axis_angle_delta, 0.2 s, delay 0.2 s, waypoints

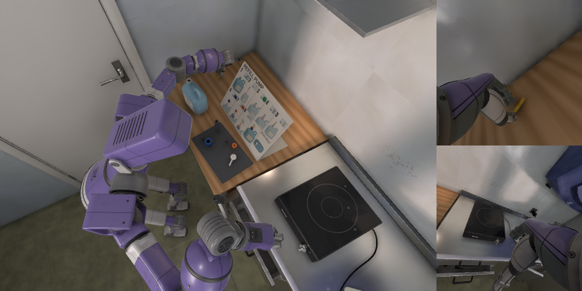R 490 -248 1157, 0 0 -100, 100 0 0, 96, tips 15 -12 123, 21 106 124, 4 106 125, -13 107 122. L 377 721 844, -7 -3 -100, 44 -90 0, 20, tips 15 -29 125, 24 -64 126, 7 -64 125, -10 -40 66. Base. Camera 412 -323 1870, -4 46 -88, 100 0 -5

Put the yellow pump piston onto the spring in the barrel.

left position: 0.1 0.4 -0.3; rotation: 0.06 -0.26 0.97 3.0; gripper: 2.1; thumb: 0.0 0.0 0.0; index: 0.0 0.0 0.0; middle: 0.0 0.0 0.0; ring: 0.0 0.0 -0.1
base: 0.0 0.0 0.0
